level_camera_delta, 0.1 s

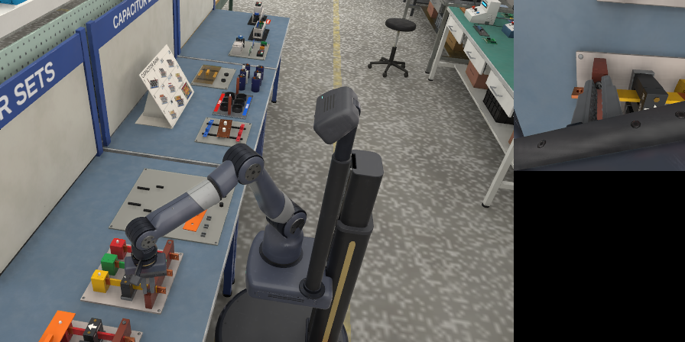R -235 1060 858, 1 100 1, -98 1 -22, 10. Base. Camera 1945, 5 58 81, 100 -8 0

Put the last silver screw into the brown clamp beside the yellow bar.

R499503499500554501491 B500500500
